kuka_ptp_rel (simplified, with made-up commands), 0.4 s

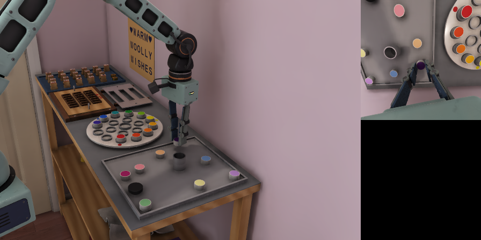R joints -5 37 -17 92 13 52 -15, 560 -65 58, 0 0 -100, 4 100 0, 26. Torso joints 336. Camera -102 -724 568, 64 63 -44, 71 -70 3

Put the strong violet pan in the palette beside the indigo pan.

PTP_REL {A1 -7.67, A2 -6.64, A3 0.89, A4 8.72, A5 -2.06, A6 -2.66, A7 5.38}
GRIP(16.4)
